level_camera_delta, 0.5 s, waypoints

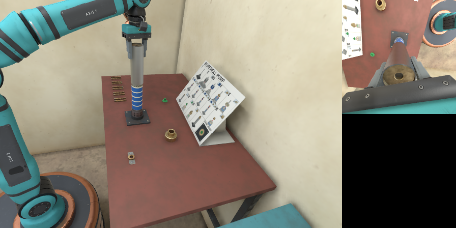R -119 280 805, 0 100 0, -78 0 -62, 58. Camera 624, 6 58 81, 99 -11 0

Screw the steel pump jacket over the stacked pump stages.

R499518500500500500489
